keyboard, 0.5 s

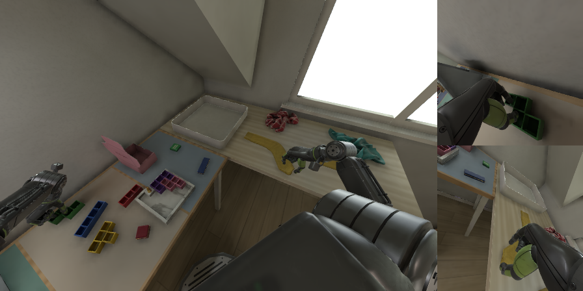R 331 555 399, 1 100 1, -58 0 81, 29, tips 14 16 124, 15 77 125, 7 43 74, -10 40 66, -22 39 60. L -656 624 213, 0 100 -1, 90 0 43, 10, tips 15 -29 124, 15 -64 125, 6 -43 74, -10 -40 66, -22 -39 60. Base. Camera 1421, 0 72 69, 100 0 0

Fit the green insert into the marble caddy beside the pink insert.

L> a1 f14
